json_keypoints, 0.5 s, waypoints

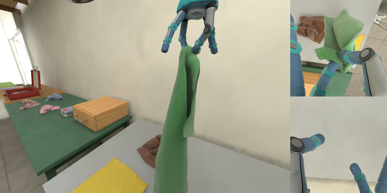R 402 -238 357, 0 0 -100, 62 78 0, 60, tips 0 -37 124, 96 0 109, 0 36 123, -92 0 112. L 452 118 575, 0 0 -100, -56 -83 0, 4, tips 0 11 120, 83 0 119, 0 -7 119, -76 0 121. Base. Head 34 17. Camera 153 53 541, 79 54 -30, 57 -82 0
{"right": {"points": [402.4, -237.0, 477.3, 377.5, -268.6, 357.5, 427.1, -206.4, 357.2], "thumb": [0.0, -36.6, 123.7], "index": [96.1, 0.0, 108.6], "middle": [0.0, 36.4, 123.3], "ring": [-92.0, 0.0, 112.2]}, "left": {"points": [451.9, 117.0, 694.7, 445.1, 107.5, 574.7, 458.4, 127.5, 574.7], "thumb": [0.0, 10.6, 120.5], "index": [83.1, 0.0, 118.8], "middle": [0.0, -6.8, 118.6], "ring": [-76.0, 0.0, 121.5]}, "base": [0.0, 0.0, 0.000], "head": [0.602, 0.301]}

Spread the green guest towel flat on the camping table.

{"right": {"points": [402.3, -237.2, 477.4, 377.4, -268.8, 357.6, 426.9, -206.7, 357.2], "index": [96.2, 0.0, 108.4], "middle": [0.0, 36.3, 123.4], "ring": [-96.0, 0.0, 108.2]}, "left": {"points": [444.1, 70.8, 694.5, 441.8, 61.8, 574.5, 447.9, 80.8, 574.6], "thumb": [0.0, -8.0, 107.1], "index": [84.4, 0.0, 116.9], "middle": [0.0, 16.4, 99.7], "ring": [-76.3, 0.0, 121.1]}}
